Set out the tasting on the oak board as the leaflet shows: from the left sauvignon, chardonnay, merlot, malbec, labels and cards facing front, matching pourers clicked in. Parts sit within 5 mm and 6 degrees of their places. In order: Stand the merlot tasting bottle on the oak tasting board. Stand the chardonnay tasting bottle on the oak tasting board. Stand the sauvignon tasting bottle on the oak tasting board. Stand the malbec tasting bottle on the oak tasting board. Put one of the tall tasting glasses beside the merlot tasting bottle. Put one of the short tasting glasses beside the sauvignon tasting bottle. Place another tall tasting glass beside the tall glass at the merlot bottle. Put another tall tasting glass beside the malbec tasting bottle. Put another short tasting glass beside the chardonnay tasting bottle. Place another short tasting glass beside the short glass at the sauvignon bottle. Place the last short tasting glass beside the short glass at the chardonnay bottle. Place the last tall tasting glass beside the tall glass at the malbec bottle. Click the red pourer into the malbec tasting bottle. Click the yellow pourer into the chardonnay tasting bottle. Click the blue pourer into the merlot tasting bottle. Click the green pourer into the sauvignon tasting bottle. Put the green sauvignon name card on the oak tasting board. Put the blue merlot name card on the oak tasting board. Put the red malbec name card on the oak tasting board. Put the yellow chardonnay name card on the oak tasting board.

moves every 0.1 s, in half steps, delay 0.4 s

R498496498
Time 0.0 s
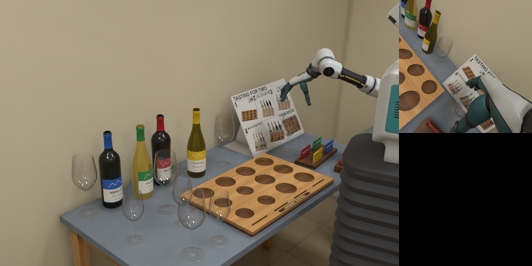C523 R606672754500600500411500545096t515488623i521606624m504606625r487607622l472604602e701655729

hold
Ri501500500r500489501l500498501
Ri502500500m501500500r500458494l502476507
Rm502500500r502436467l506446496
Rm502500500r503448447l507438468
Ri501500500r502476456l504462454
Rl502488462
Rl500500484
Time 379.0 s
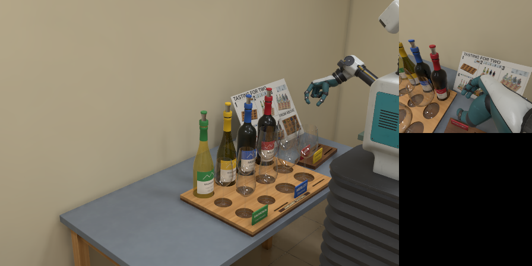C523 R626674756464584459420495560032t515523624i523570625m506570625r490540566l478539559e704658696

R502550504
R500572502
R500586500
R502594500
R502596500
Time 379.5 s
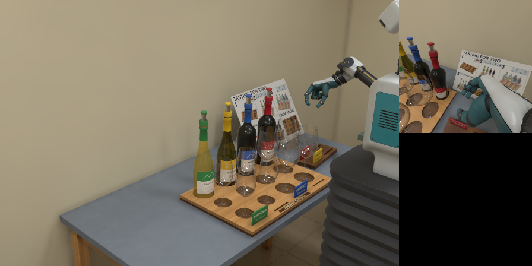C523 R627677757464584459420495560032t515523624i523570625m506570625r490540566l478539559e703659696

R500596498
R500594496
R500580496
R500564498
R498540498
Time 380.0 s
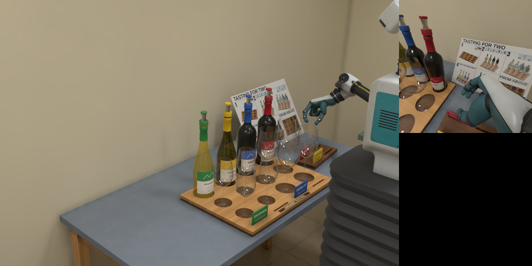C523 R627699758464584459420495560032t515523624i523570625m506570625r490540566l478539559e698666692

R498524496
R500508496
R502500498
hold
hold
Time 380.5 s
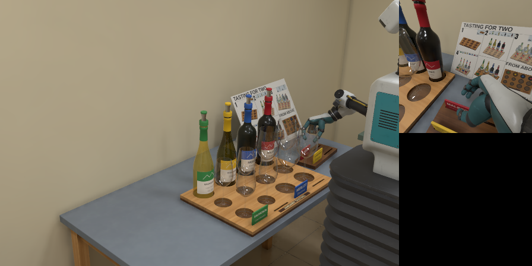C523 R627719758464584459420495560032t515523624i523570625m506570625r490540566l478539559e691670690

hold
R498496496
R498498496
R498506496
R500516498
R498528498
R498534498
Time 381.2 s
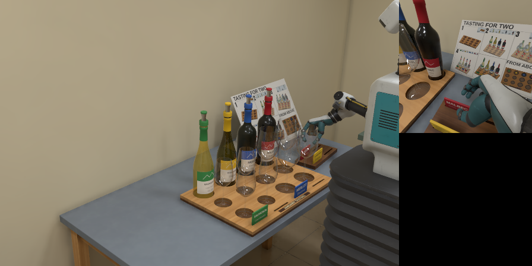C523 R627721758464584459420495560032t515523624i523570625m506570625r490540566l478539559e691670690

R498528498
R500518496
R500506496
hold
hold
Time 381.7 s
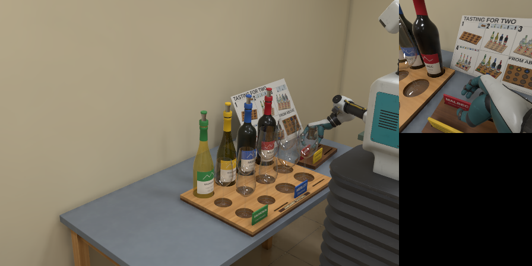C523 R627727759464584459420495560032t515523624i523570625m506570625r490540566l478539559e687670690

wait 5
R502494496
hold
hold
hold
Rt499501501i499498500m499498500
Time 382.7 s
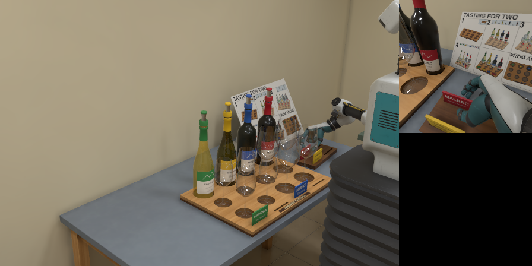C523 R627729759464584459420495560032t515523624i523570625m506570625r490540566l478539559e685670691

Rt499504500m499496499
Ri499497500
Rt500505500i500497500m499496499
Rt501505500i500497500m499497499
Ri500497499m499497499
Rt501505499i500496499m499497499
Rt501505499
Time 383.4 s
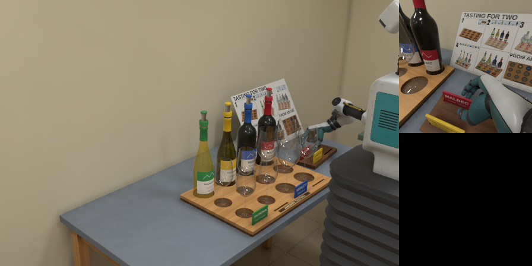C523 R627729759464584459420495560027t515526624i522568625m505567624r490540566l478539559e686670691

Rt501505500m500498500
Ri500498500m500498500
Rt500504500i499498500m500498500
Rt501505499i499497499m500497499
Rt501505499i500497499
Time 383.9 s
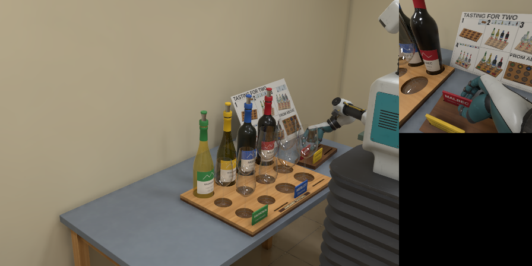C523 R627729759464584459420495560015t516533624i522563624m503563623r490540566l478539559e686670691

Rt501505499i500497499m501497499
Rt501505499
R500492496t500505499m500497499
R498486496t500506498
R498474496502500502500t499507498
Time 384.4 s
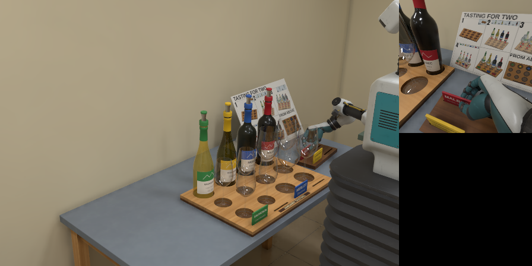C523 R627729759464584459420495560005t517539623i522560624m504559622r490540566l478539559e686670691

R497462494504502504500t499508497i500498500
R493444491505502509500t500508497
R487426487507502513500t500508497
R482408484508504515500
R478396480510504519500
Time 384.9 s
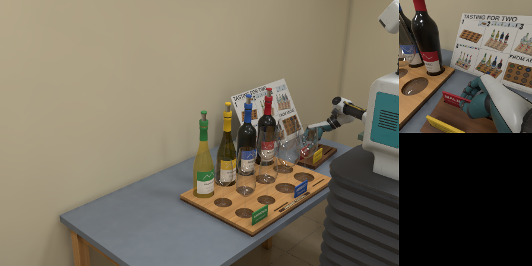C523 R627727759464584459420494560001t517542623i522559624m504558622r490540566l478539559e687670690

R474392477512504521500
R474392477514504522500
R474392479514504522500
R472392479512504521500
R472392479514502522500
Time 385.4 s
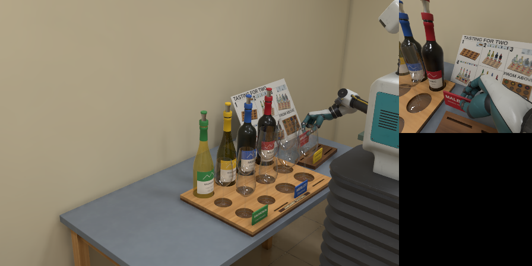C523 R623708756453582466423482561001t517543623i522560625m504558622r490540566l478539559e701671687

R472394479514502522500
R474402479514504522500
R478418482510504517500
R483438486509502513500
R489458491505500509500
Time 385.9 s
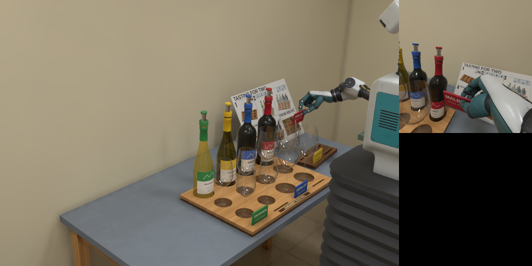C523 R615681752438575478431461560001t517543623i522560625m504558622r490540566l478539559e713664687

R493474493503500506500
hold
hold
hold
hold
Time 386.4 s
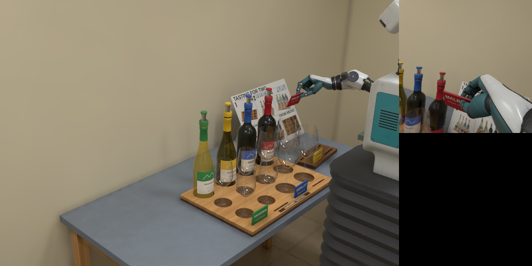C523 R610663749428568486438447557001t517543623i522560625m504558622r490540566l478539559e718659688

hold
R496498498
hold
R496498498
hold
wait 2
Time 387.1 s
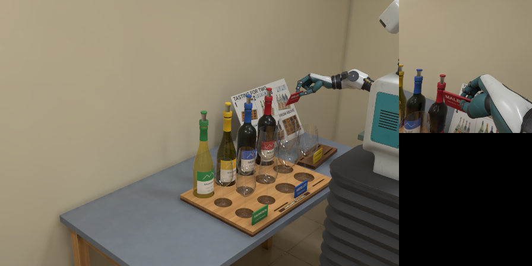C523 R610662748427567486439446557001t517543623i522560625m504558622r490540566l478539559e718659688

B497501500
B489505500
B478511500
B466516499
B456521498
B449524499
